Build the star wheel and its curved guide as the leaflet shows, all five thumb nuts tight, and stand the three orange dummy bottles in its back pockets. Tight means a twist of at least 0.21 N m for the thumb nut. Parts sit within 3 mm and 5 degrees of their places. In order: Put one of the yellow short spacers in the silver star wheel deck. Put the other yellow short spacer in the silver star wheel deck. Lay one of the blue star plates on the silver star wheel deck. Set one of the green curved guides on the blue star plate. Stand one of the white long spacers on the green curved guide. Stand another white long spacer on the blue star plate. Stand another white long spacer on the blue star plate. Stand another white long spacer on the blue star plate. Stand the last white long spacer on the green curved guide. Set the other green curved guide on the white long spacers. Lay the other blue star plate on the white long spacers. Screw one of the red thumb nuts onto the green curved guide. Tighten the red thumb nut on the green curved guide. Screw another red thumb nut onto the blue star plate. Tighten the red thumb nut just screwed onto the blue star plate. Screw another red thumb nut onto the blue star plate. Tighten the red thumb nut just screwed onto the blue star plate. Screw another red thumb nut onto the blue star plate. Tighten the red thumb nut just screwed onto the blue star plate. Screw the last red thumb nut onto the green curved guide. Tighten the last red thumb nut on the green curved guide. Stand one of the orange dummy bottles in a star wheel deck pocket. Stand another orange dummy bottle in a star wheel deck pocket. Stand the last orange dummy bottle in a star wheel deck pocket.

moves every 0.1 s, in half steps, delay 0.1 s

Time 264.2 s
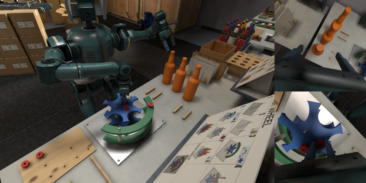C541 R487646398500600500489500599029e418582369 L565609495545585473449500414110e532610567

R500504500500610500500e499484504
R500504500500612500500
R500504500500612500500
R500504500500612500500
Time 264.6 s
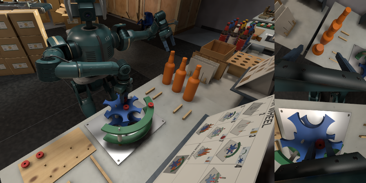C541 R487646398500600500558500581029e418580370 L565609495545585473449500414110e532611567

R500504500500612500500e503482506
R500504500500612500500
R500504500500612500500
R500504500500612500500
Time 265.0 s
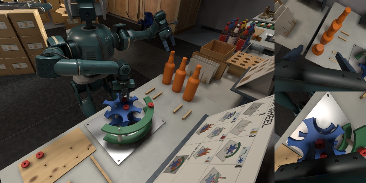C541 R487646398500600500599500512029e418576371 L565609495545585473449500414110e532610567

R500504500500612500500e503480508
R500504500500614500500
R500504500500612500500
R500504500500612500500
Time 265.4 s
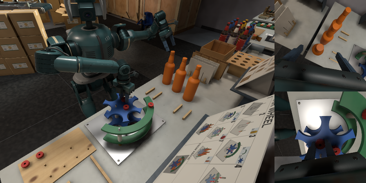C541 R487646398501600500576499435029e419572373 L565609495545585473449500414110e532610567

R500504500500612500500e506476513
R500504500500612500500
R500504500500612500500
R500504500500612500500
